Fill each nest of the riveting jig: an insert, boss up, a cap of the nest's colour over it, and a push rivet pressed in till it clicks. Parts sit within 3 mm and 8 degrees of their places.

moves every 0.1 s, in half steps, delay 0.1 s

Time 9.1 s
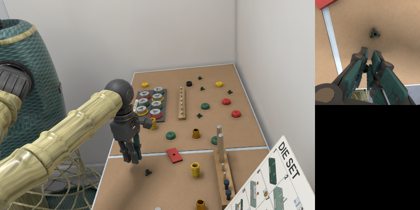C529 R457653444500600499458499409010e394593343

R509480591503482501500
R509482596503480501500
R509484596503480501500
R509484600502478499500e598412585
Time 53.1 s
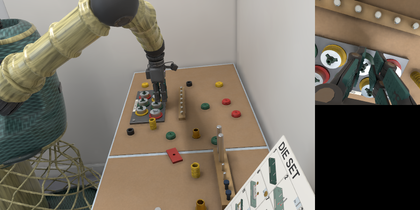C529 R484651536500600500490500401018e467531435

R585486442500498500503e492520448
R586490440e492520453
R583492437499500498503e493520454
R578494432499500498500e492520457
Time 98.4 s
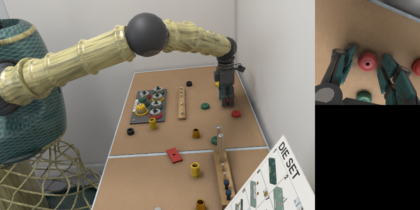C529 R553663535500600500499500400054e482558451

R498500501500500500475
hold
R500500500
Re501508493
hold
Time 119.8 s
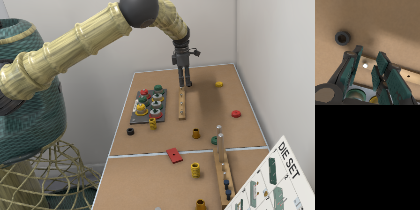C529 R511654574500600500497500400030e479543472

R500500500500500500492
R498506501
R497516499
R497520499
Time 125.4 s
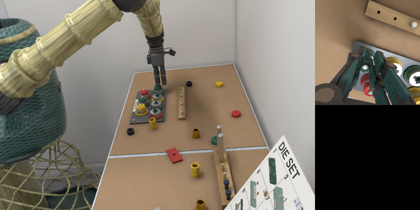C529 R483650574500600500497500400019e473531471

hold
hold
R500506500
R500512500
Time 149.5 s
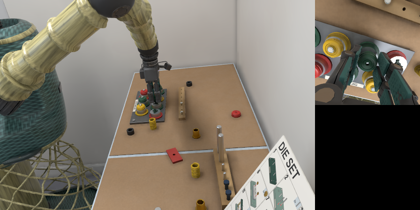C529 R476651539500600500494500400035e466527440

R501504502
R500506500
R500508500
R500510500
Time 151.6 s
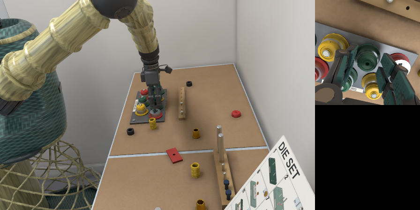C529 R477655539500600500494500400048e468528442

R513470500499500498494
R543472497e497502481
R572482496500498500485e505518479
R588496492501496502500e513526485
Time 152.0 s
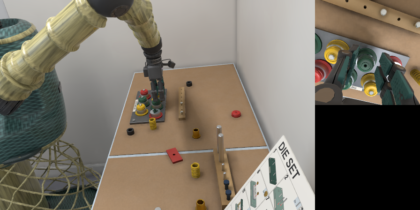C529 R483649539500600500495500400038e466526440

R591506495500496500497e517532494
R589514496499496498500e520534499
R578520495502496499500
R555524495502496499500
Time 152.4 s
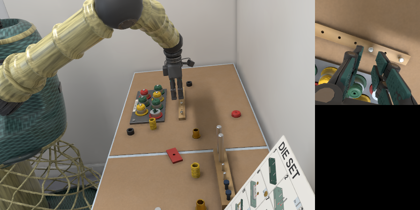C529 R503651537500600500498500400028e470534438

R530520498499498498500
R512508501
hold
hold
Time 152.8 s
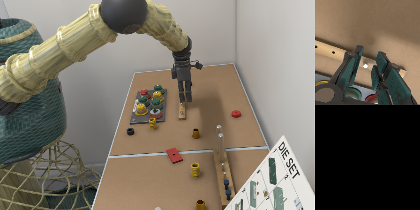C529 R509654537500600500499500400028e472537439

hold
hold
R498510501500500500493
R497520499
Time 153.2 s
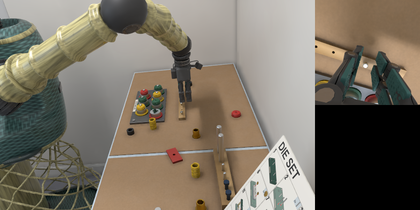C529 R509654536500600500499500400028e472537439

R500520500
R500516500e506512499
R498508501
hold
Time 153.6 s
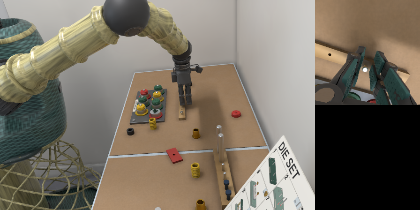C529 R508659536500600500499500400021e473539440

hold
R500500500500500500479
R500500500
hold
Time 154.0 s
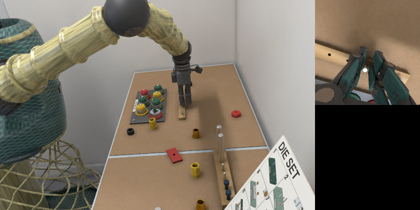C529 R509659536500600500499500400011e473539440

hold
R500496500
R500492500
R500486500
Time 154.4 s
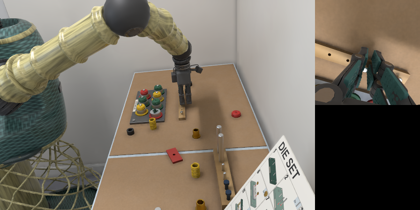C529 R509658536500600500499500400011e473539440

R498478501
R486470503
R464462504e483474488
R445458505e480470487
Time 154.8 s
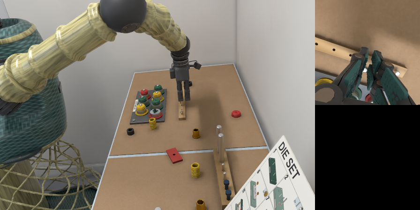C529 R506653537500600500499500400011e472536439

R427464505e478466491
R419474507e479466495
R417482508e482470500
R429490506e487476504
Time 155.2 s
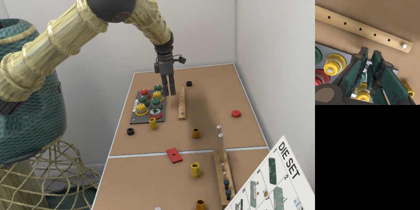C529 R490646538501600500499500400010e467529437

R451504504e495490507
R472510503e500498504
Re501502502
R498500501
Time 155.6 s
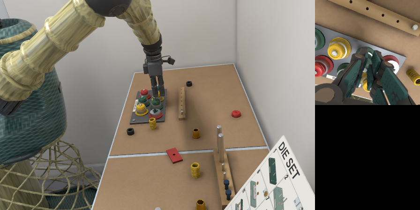C529 R481646539500600500499500400010e465525438

hold
hold
R501502502
R501504502
R501506502
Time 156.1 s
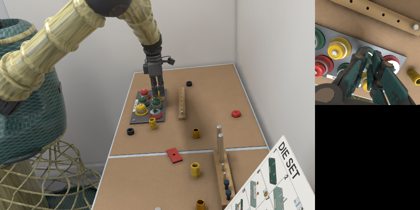C529 R481646539500600500499500400010e465526438

R501508502
R501510502
R500510500
R500510500
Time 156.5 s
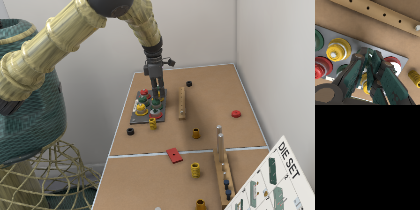C529 R481648539500600500499500400010e466526439

R500510500
R500510500
R500510500e506508499
R498508501
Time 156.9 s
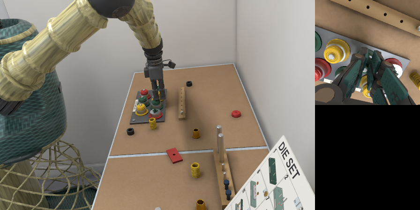C529 R481651539500600500499500400010e466527440

hold
hold
hold
R500500500500500500510
R500500500500500500508
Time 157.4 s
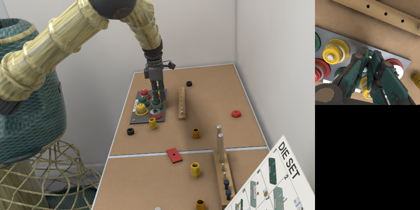C529 R481651539500600500499500400010e467528440

hold
hold
R500496500
R500490500
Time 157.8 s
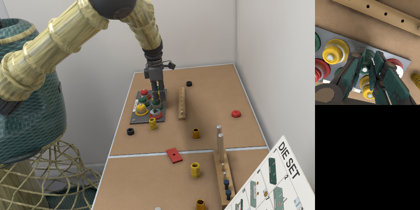C529 R481652539500600500499500400019e467528440

R500486500
hold
hold
R498500501500500500481
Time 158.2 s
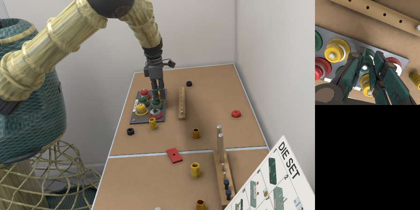C529 R481649539500600500499500400019e466527439

hold
hold
hold
hold
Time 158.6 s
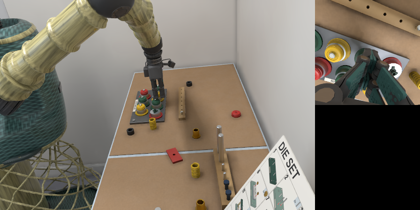C529 R481650539500600500499500400000e466527439

R501504502
R501512502
R500516500
R500514500
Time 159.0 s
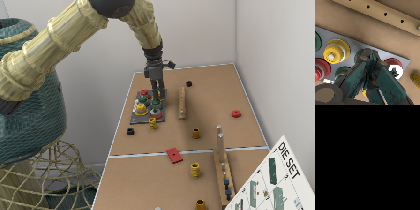C529 R481651539500600500499500400000e467527440

R499520498e508512503
R500524500e509514505
R500524500e507510505
hold
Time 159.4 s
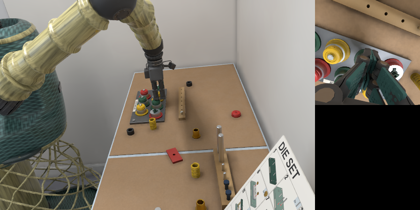C529 R481651539499600500499500400000e467528440

hold
R500506500
R505488497
R534480488e494498479
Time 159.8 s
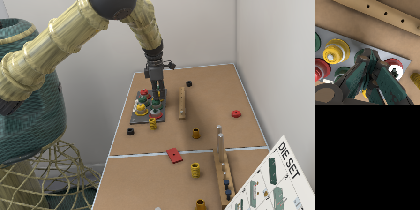C529 R481651539500600500499500400000e467528440

R564476475500500500516e498512465
R584488467500500500500e503520465
R596496464500500500529e505526471
R596500464e507528474
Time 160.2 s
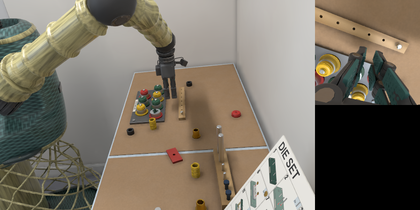C529 R496648533500600500499500400020e467530434

R596500464499498498518e510528479
R598504463e511528486
R598506463499500498511e511530490
R597508465e513532494
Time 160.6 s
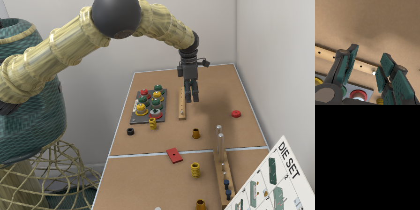C529 R518648524499600500500500400049e469537429

R596508464e514532497
R596510464e516532501
R596514464e519536506
R595518466501498497500
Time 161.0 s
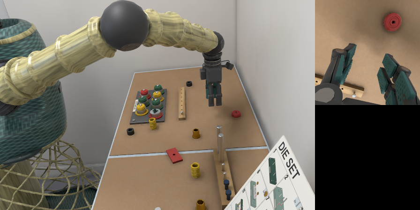C529 R539650516499600500500500400054e472544428

R590522469
R564526477
R542526486
R520516495e508520503
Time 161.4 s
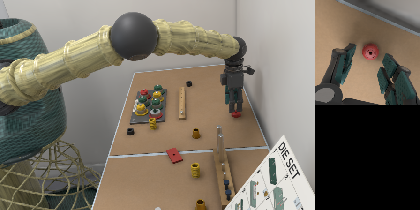C529 R555655510499600500501500400054e476552431

Re504510498
hold
R498498501
hold
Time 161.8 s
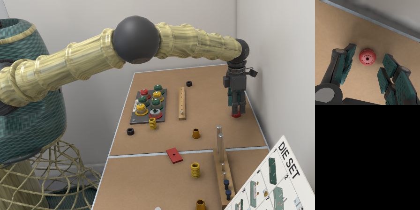C529 R557657509500600500501500400054e477555431

hold
R500514500
R498528501
R498530501
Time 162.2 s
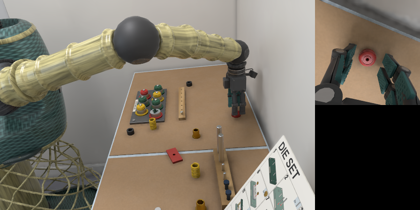C529 R557659509500600500501500400054e477555431

R500522500
hold
R498502501
R498500501500500500475
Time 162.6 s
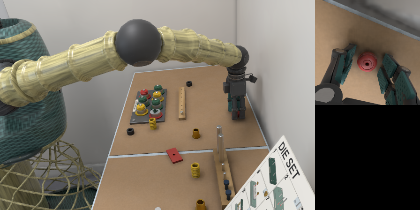C529 R557663509500600500501500400054e478557432

hold
hold
hold
R500496500
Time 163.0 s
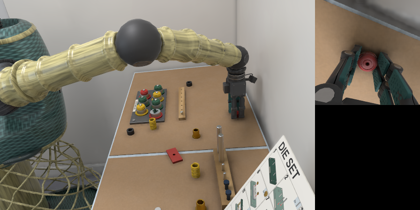C529 R557663509500600500501500400035e478557432

R500488500
R495476503500500500494
R468460507e485472483
R437450509500502500500e477460471
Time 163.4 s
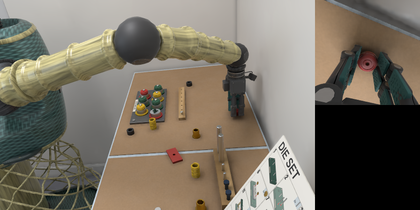C529 R556660509500600500501500400035e478555432

R414452511e471452468
R401462516499502503500e470452470
R394470517499502503500e471456472
R393472517499502503500e470458475
